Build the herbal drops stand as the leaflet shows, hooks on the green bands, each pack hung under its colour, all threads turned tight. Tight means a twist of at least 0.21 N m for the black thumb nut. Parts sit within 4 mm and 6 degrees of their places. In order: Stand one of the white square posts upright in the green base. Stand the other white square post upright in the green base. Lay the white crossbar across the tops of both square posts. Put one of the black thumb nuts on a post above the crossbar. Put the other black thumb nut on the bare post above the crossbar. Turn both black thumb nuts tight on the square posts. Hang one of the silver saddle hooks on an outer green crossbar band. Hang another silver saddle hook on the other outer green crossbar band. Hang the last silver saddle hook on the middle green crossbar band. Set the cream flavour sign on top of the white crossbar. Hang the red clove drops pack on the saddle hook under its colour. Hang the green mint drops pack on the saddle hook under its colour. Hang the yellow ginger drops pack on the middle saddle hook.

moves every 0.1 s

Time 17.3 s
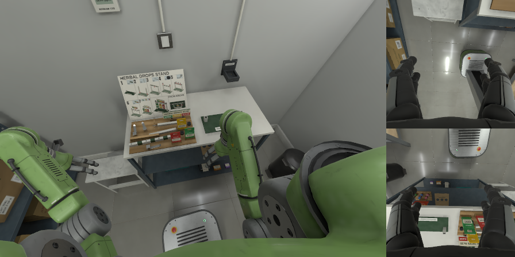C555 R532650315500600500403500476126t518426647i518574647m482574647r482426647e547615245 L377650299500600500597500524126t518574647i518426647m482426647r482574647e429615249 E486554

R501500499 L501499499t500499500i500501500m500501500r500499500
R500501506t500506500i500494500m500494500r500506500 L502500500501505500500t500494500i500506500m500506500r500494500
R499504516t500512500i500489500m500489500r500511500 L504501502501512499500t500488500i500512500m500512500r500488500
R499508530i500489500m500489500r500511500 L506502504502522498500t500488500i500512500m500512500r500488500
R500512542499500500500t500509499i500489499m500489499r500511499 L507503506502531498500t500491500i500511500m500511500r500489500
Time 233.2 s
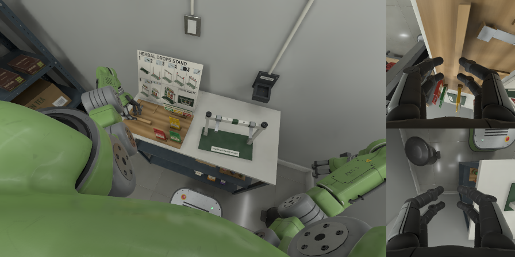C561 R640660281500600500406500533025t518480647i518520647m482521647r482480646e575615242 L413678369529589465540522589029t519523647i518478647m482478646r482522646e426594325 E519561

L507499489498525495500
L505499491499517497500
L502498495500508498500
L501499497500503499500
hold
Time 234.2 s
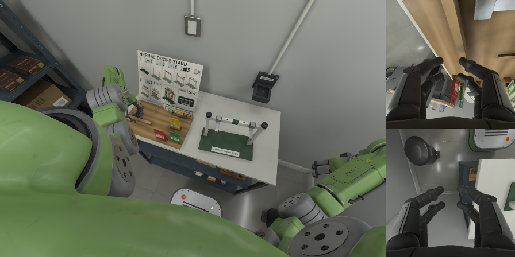C561 R639660281500600500406500533025t518480647i518520647m482521647r482480646e575615243 L415677366523587457564520574029t519523647i518478647m482478646r482522646e428594328 E519561

B528527499
B533531499
B529528499
B520518500
hold
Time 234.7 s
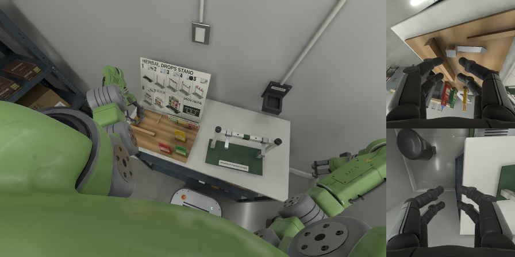C562 R641660278501600498406501533025t518480647i518520647m482521647r482480646e578615236 L416680363523586455564521574029t519523647i518478647m482478646r482522646e431594321 E519561

hold
hold
hold
hold
hold
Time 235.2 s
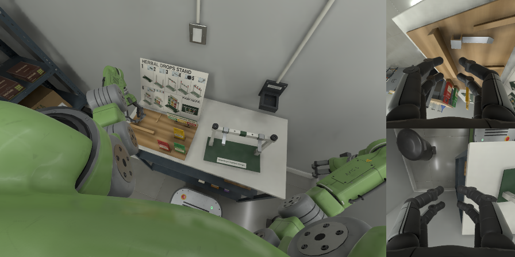C561 R639661282500600500406500534025t518480647i518520647m482521647r482480646e574615244 L415677367523587457564520574029t519523647i518478647m482478646r482522646e428594329 E519561

hold
hold
hold
hold
Re501499501 L502505495e501510499
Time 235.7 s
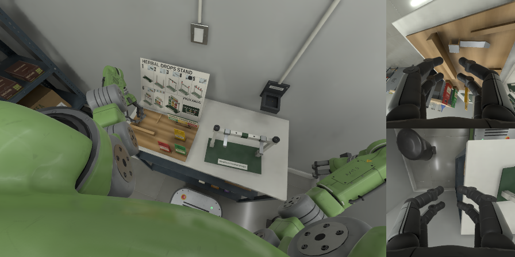C561 R640660280500600500406500533025t518480647i518520647m482521647r482480646e575615242 L415678366523587457564520574029t519523647i518478647m482478646r482522646e429594327 E519561

Re501498501 L501514497501500501500e502518497
R499500502 L500517499
L499513501
L500511499
L501509498
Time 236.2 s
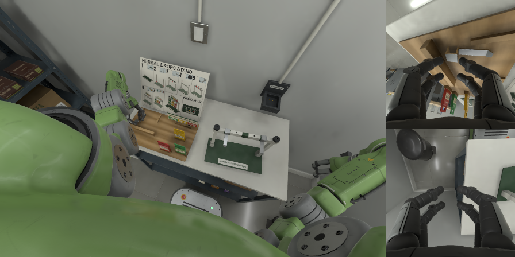C561 R640659281500600499406500533025t518480647i518520647m482521647r482480646e575614241 L415685365522587457564520574029t519523647i518478647m482478646r482522646e429599326 E519561

L501507497
L500505498
hold
hold
L500500499
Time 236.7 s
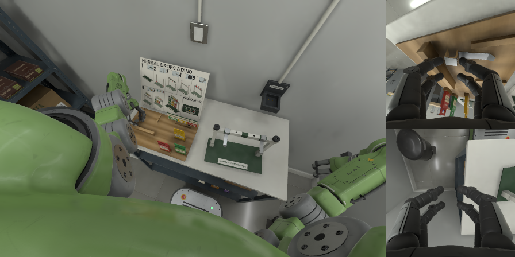C561 R640659281500600500406500533025t518480647i518520647m482521647r482480646e575614242 L415687365522588457564520574029t519523647i518478647m482478646r482522646e429601327 E519561

Lt500495500i500505500m500505500r500496500
hold
Lt500495500i500505500r500495500
Li500502500m500505500r500495500
L501499499t500500499i500500499m500505500r500496500
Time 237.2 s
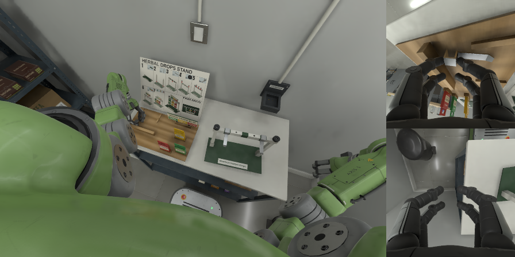C561 R640659281500600500406500533025t518480647i518520647m482521647r482480646e575614242 L415687365522588457564520574021t519519647i518481647m482484646r482516646e429601327 E519561

Lr500495500
Lm500505500r500495500
Lm500505500r500495500
Lt500501500i500499500m500505500r500495500
Lm500505500r500495500
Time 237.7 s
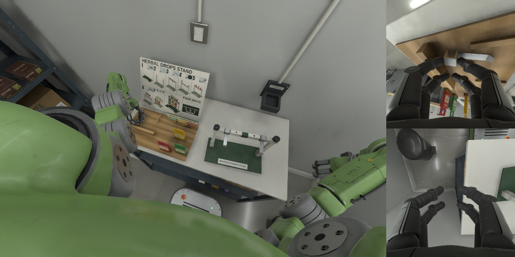C561 R640659281500600500406500533025t518480647i518520647m482521647r482480646e575614242 L415687365522588457564520574023t519520646i518480646m482491647r482510647e429601327 E519561

Lm500505500r500495500
Lm500505500r500495500
Lt500490497i500515495m500515493r500485493
Lt500499501i500501501m500503500r500497500
Lt500501500i500500501m500503499r500497499
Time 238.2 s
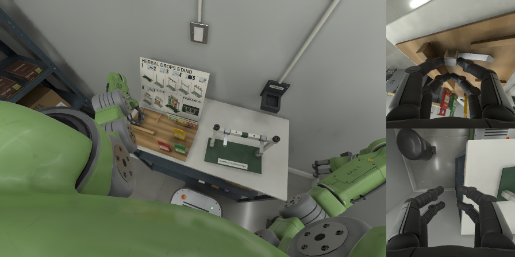C561 R640659281500600500406500533025t518480647i518520647m482521647r482480646e575614242 L415687365522588457564520574021t519519646i518481646m482494647r482506647e429601327 E519561

Lt500489496i500516494m500519490r500481490
Lt500477489i500533482m500534477r500466477
Lt500471484i500540474m500541467r500459467
Lt500472485i500539476m500540468r500460469
Lm500540469r500460469
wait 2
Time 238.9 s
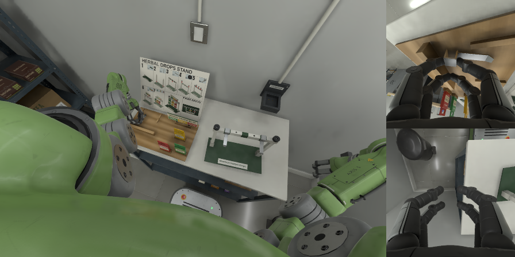C561 R640659281500600500406500533025t518480647i518520647m482521647r482480646e575614242 L415687365522588457564520574016t519516645i518484645m482496646r482505646e429601327 E519561

L500492498e503507495
L500485498e503507493
L501480498
L501476498e503497496
Re501505501 L501472498e503496495
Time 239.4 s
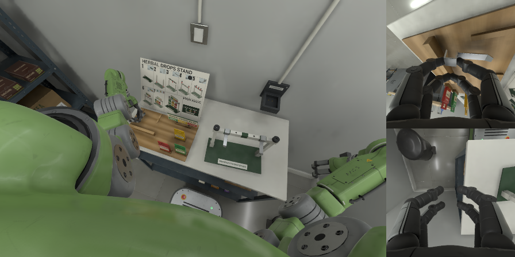C561 R639660281500600500406500533025t518480647i518520647m482521647r482480646e575614242 L415681365522588458564520574016t519516645i518484645m482496646r482505646e430603323 E519561

L501469498
L501473498
L501480498
L500489498
hold
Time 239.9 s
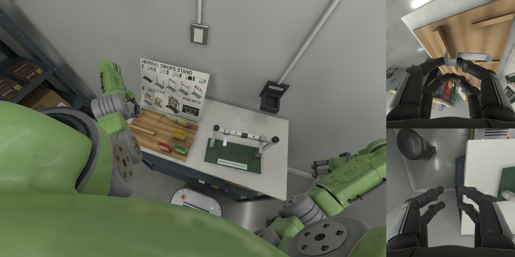C561 R640661281500600500406500533025t518480647i518520647m482521647r482480646e575616242 L415670365522588458564520575016t519516645i518484645m482496646r482505646e431599322 E519561

hold
hold
hold
B495496500
B486488500
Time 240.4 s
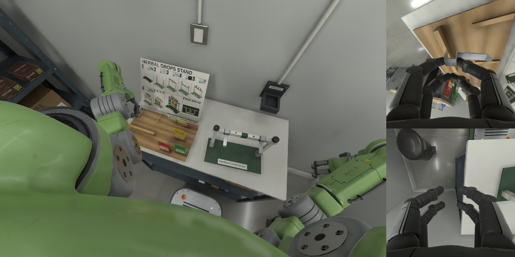C561 R640661280500600499406500533025t518480647i518520647m482521647r482480646e576616241 L415670365522588457564520574016t519516645i518484645m482496646r482505646e431599321 E519561

B474478500
B465469500
B458463500
B453459500
B451458499
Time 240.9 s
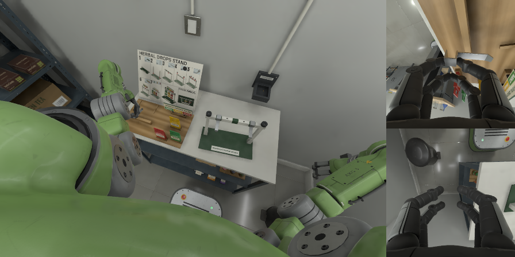C561 R640661280500600500406500534025t518480647i518520647m482521647r482480646e575616242 L415669364522588457564520574016t519516645i518484645m482496646r482505646e431599321 E519561

B453459499
B457463500
B463468500
B471475500
B481483500
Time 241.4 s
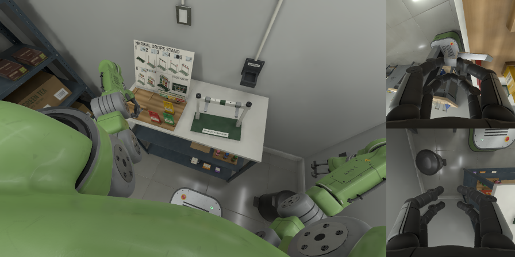C561 R639661282500600500406500533025t518480647i518520647m482521647r482480646e575616244 L415669366522588457564520574016t519516645i518484645m482496646r482505646e430599324 E519561

B491493500
hold
hold
hold
L500499499
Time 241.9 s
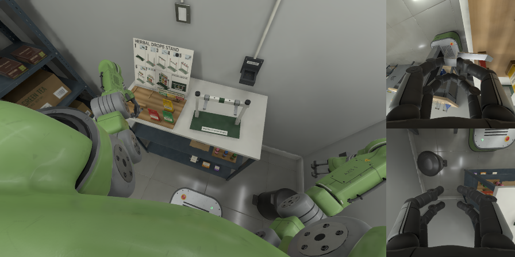C561 R640661281500600499406501533025t518480647i518520647m482521647r482480646e576616241 L416670365522587457564520574016t519516645i518484645m482496646r482505646e431599321 E519561

hold
hold
hold
hold
hold
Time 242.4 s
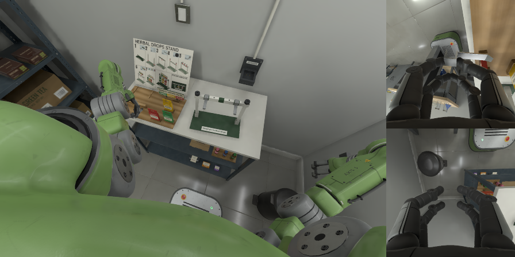C561 R639661281500600500406500533025t518480647i518520647m482521647r482480646e575616243 L415669365522588457564520574016t519516645i518484645m482496646r482505646e430599323 E519561

hold
L505495499502492501500
L512490498503484503500
L519486497505475505500
Re501501501 L524483498506469506500e514513470
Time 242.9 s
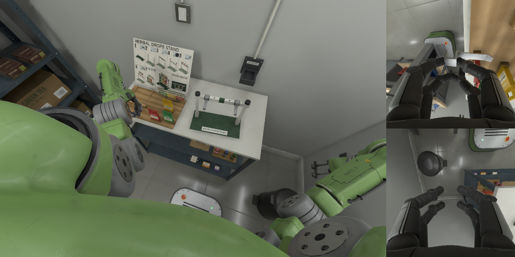C561 R640661281500600499406500533025t518480647i518520647m482521647r482480646e575616242 L420667365526590466546519587016t519516645i518484645m482496646r482505646e433602315 E519561

L526482498506466506500
L527482499506466506500
L528483499506466506500
L528483500506465505500
L531483500506465505500
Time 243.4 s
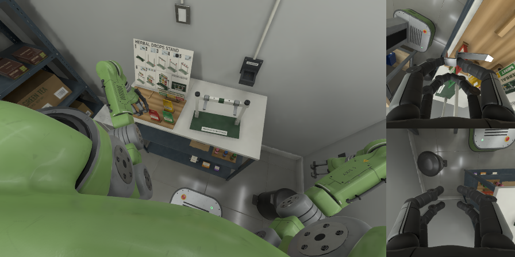C561 R639662281500600499406500533025t518480647i518520647m482521647r482480646e575617242 L434659366527596495484509598016t519516645i518484645m482496646r482505646e443615299 E519561

L534484500505465505500
L537484501505465504500
L539484501505465504500
L540484501505465504500
L541484501505464504500
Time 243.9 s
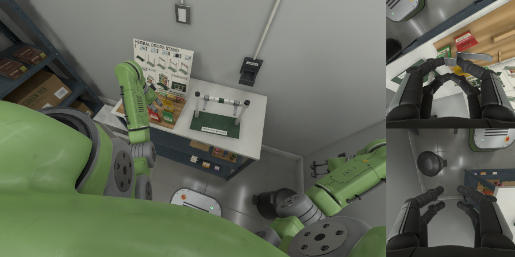C561 R639662281500600500406500533025t518480647i518520647m482521647r482480646e575617242 L453651368513597519429496570016t519516645i518484645m482496646r482505646e453628290 E519561

L542485501505464503500
L543485501505465503500
L545486501505465503500
L548486501505465502500
L549487501505465502500
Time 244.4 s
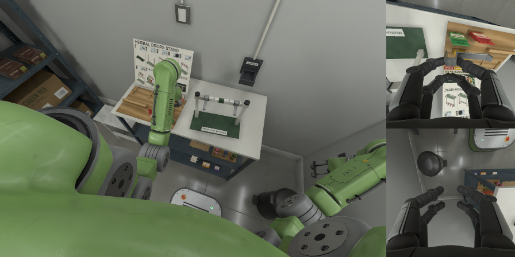C561 R639662281500600500406500533025t518480647i518520647m482521647r482480646e575617242 L476643369491595529402487512016t519516645i518484645m482496646r482505646e465629290 E519561

L549487502504465502500
L549487502504465502500
L549486501505465502500
L549487502506465501500
L549489503506464501500
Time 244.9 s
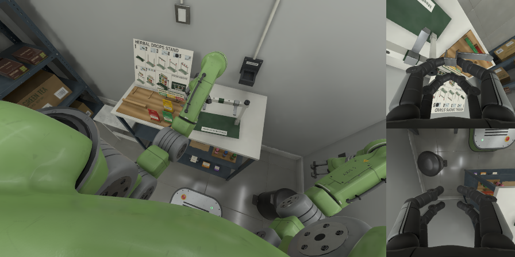C561 R639662281500600500406500533025t518480647i518520647m482521647r482480646e575617242 L502637370469592524415484450016t519516645i518484645m482496646r482505646e482613297 E519561

L549493505506464500500
L548496507507465499500
L547501509509467498500
L544504511510468498500
L534504509508474498500
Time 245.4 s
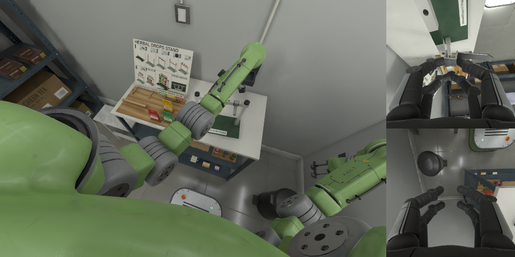C561 R639662281500600500406500533025t518480647i518520647m482521647r482480646e574617242 L527636374456589513461494408016t519516645i518484645m482496646r482505646e503595310 E519561

L524502506506482498500
L511502503503491498500
L501501500501497498500
hold
hold
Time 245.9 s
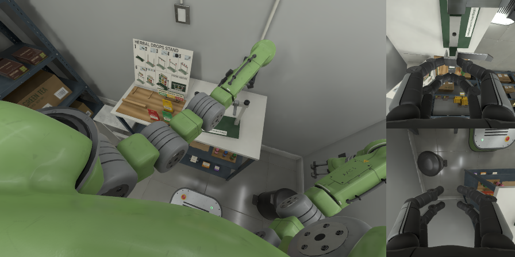C561 R639662281500600500406500533025t518480647i518520647m482521647r482480646e574617242 L534636376456589510477500403016t519516645i518484645m482496646r482505646e509593314 E519561

hold
hold
L498499499
L497499499
hold
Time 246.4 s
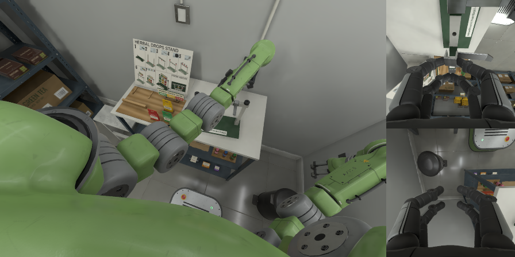C561 R639662281500600500406500533025t518480647i518520647m482521647r482480646e574617242 L534637376456589510477500403016t519516645i518484645m482496646r482505646e508593314 E519561

L497499498
hold
hold
L498499498501500500500
L498499498503501500500
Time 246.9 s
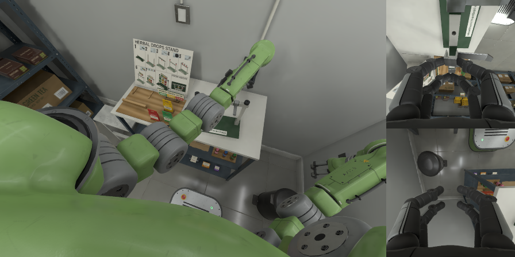C561 R639662281500600500406500533025t518480647i518520647m482521647r482480646e574617242 L534636376456589510477500403016t519516645i518484645m482496646r482505646e508593314 E519561

L497499497504501499500
L496498497504501499500
Re501501501 L496498497504501499500e496504494
L497499497503502499500
L498499497503502499500
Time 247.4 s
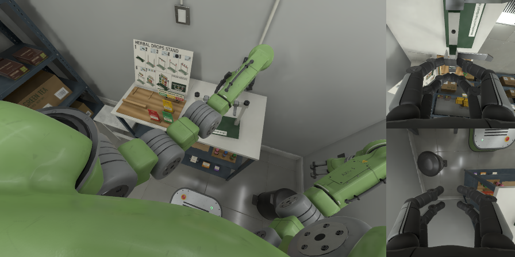C561 R639663281500600500406500533025t518480647i518520647m482521647r482480646e575618242 L533637375458589518475507404016t519516645i518484645m482496646r482505646e506598310 E519561

L497499497504502499500
L497499497504501499500
L497499497504501499500
L498501498503501499500
L498503498502501499500
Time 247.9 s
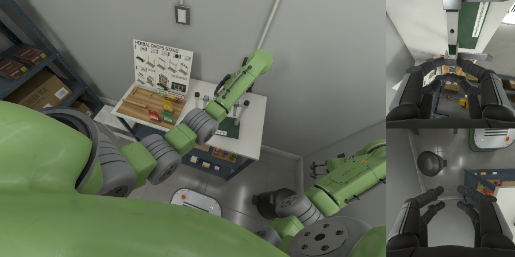C561 R639663281500600500406500533025t518480647i518520647m482521647r482480646e575618242 L533638375460588524472514405016t519516645i518484645m482496646r482505646e504603307 E519561

L498504499501501500500
L498506499
L499505499
L499504499
L498505499
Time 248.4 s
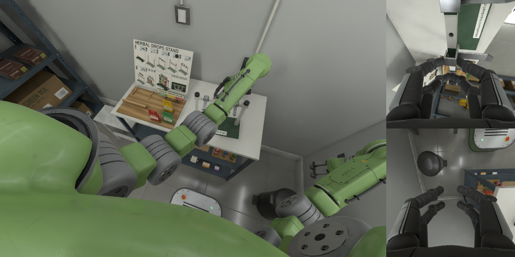C561 R639663281500600500406500533025t518480647i518520647m482521647r482480646e574618242 L533640374460588526471515405016t519516645i518484645m482496646r482505646e504606306 E519561

L498505499
L498505499
L499504499
L499504500
L499505500
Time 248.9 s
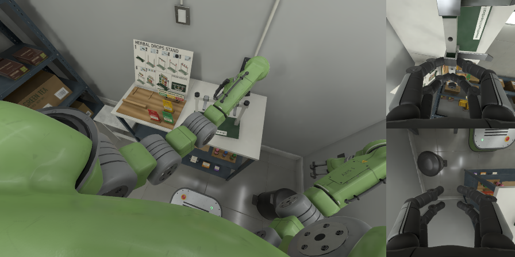C561 R639663281500600500406500533025t518480647i518520647m482521647r482480646e575618242 L533643375460588526472515405016t519516645i518484645m482496646r482505646e504607306 E519561

L498505500
L498505500501500499500
hold
hold
hold
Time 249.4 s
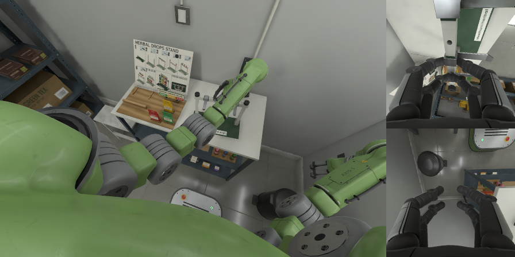C561 R639663281500600500406500533025t518480647i518520647m482521647r482480646e575618242 L533645375461588526472516405016t519516645i518484645m482496646r482505646e504609306 E519561

hold
Lt500478489i501532483m500534477r500466477
Lt500491497i500513495m500514493r500486493
Lt500501500i500500501m500500501r500500501
L499500499t500501500i500499500m500499500r500501500
Lt500502500i500499500m500499500r500501500
Lt500502500i500499499m500499499r500501499
Lt500505500i500496500m500495499r500505499
Lt500508501i500494501m500489500r500512500
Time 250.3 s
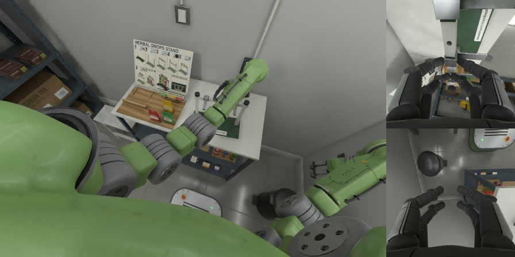C561 R639663281500600500406500533025t518480647i518520647m482521647r482480646e575618242 L533646375461588526472515405024t519520645i518480646m482492646r482508646e504609306 E519561

Lm500486500r500514500
Lt500506501i500498500
L498499499t500505501i500501500r500507500
Li500502500m500497500r500503500
hold
